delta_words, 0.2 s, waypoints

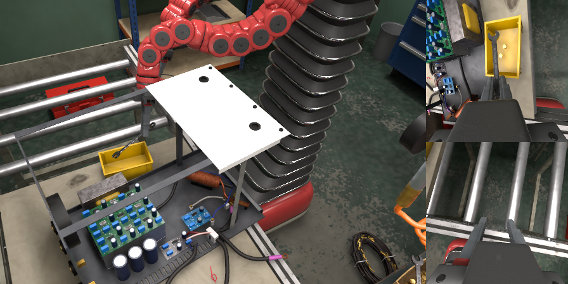R -180 796 1084, -35 90 -25, -57 0 82, 40. L -163 764 771, -7 90 -42, -45 35 82, 9. Camera 916, 4 72 69, 100 -6 0

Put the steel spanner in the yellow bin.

R right 0 L left 2 down 8 near 3 tipaway 0 close 9
